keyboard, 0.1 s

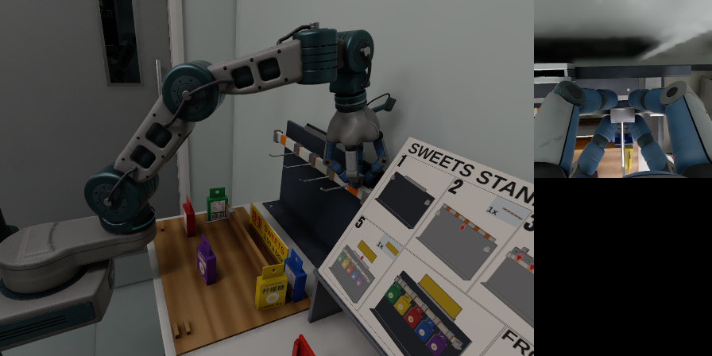R 218 267 599, 29 96 7, -33 17 -93, 24, tips 0 -22 156, 22 0 157, 0 21 156, -22 0 155. Base. Camera 1400, 3 43 90, 100 -7 0

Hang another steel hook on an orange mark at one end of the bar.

> a1 f3 x15
